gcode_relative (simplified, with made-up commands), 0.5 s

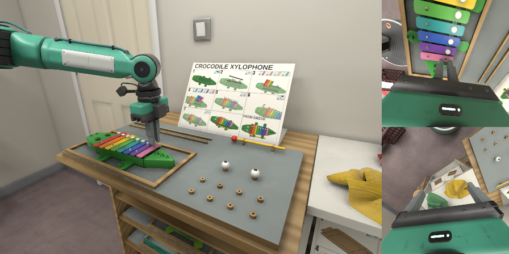R 576 -154 282, 0 0 -100, 10 100 0, 110. L 479 403 78, 1 0 -100, 96 29 1, 10. Base. Camera 197 -109 336, 60 72 -36, 76 -65 -4

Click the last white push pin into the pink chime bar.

T1 G91 G1 X0.3 Y-0.3 Z-0.2
T2 G91 G1 X-0.5 Y0.0 Z-11.3 A0.0 B0.0 C0.0 S0.0
